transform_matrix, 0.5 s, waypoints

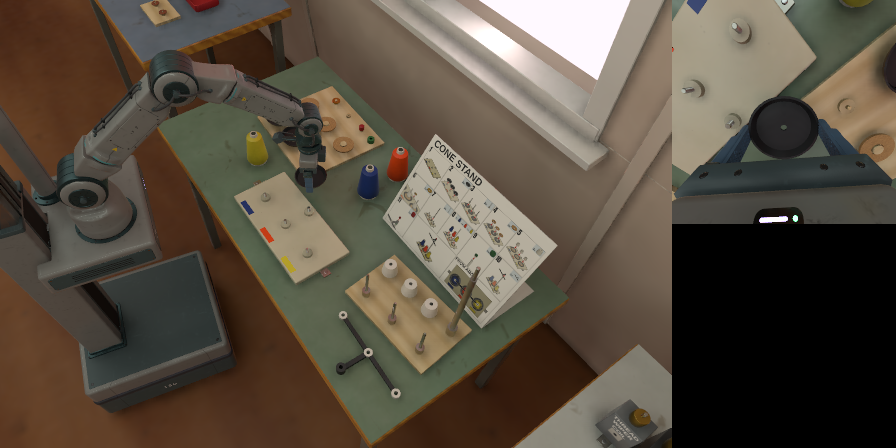R 640 -57 75, 0 1 -100, 43 90 1, 93. Base. Camera 339 -1008 1236, 21 54 -82, 93 -37 0
matrix: -0.901 0.434 0.004 0.640 0.434 0.901 0.011 -0.057 0.001 0.012 -1.000 0.075; gripper: 0.093
base: 0.000 0.000 0.000

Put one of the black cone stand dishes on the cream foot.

matrix: -0.901 0.435 0.001 0.567 0.435 0.901 0.010 -0.236 0.003 0.009 -1.000 0.082; gripper: 0.083
